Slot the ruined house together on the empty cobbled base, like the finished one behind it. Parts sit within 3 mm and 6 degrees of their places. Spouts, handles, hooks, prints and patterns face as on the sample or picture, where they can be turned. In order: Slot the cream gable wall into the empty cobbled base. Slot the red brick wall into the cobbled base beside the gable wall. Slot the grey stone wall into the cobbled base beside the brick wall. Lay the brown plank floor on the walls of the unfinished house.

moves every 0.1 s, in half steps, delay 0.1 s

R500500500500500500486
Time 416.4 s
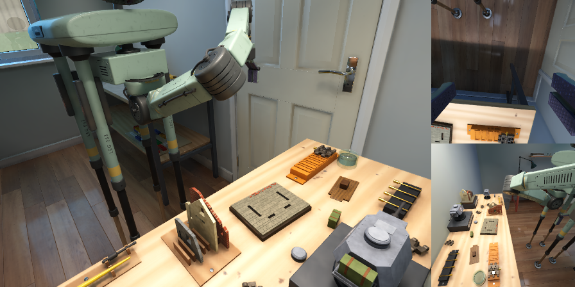C527 R519557478500600500570500572120e499528396

R498500492500502500500
R496502481500508500500
R489504458500516500500e464500463
R481504432500524500500e427484440
R475506411500530500500e408490428
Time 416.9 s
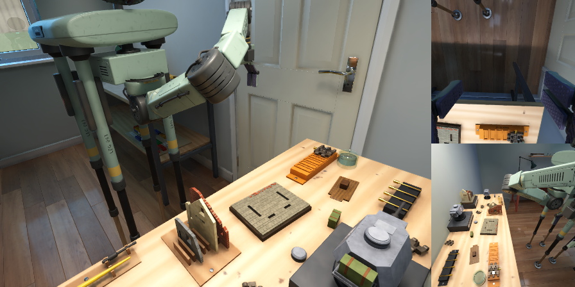C527 R518558471500600500576500566106e495528391

R471508399500536500500
R470510394499538502500e399518432
R471512392499538502500e376500442
R471512395500538500500e377506452
R470512394499538502500e374502464
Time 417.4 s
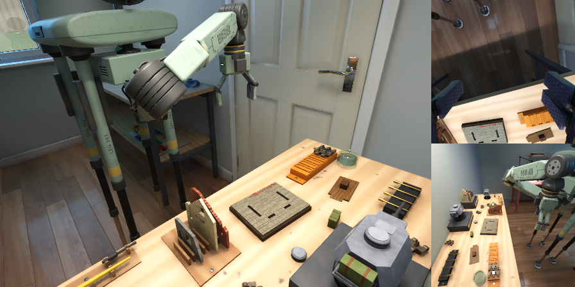C527 R510560442500600500593500536106e466529372

R471512395499538502500e377500478
R470512394499538502500e379506486
R470512394498538499500e381500499
R472514393498538499500e391500505
R472514393499538502500e408506508
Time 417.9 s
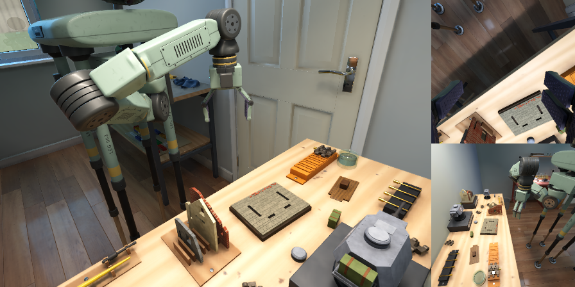C527 R502564413501600501600499500106e432531367

R471514392499538502500e410494519
R471512392497536501500e420492523
R471512392497538501500
R472514393498538499500
R471516392498538499500
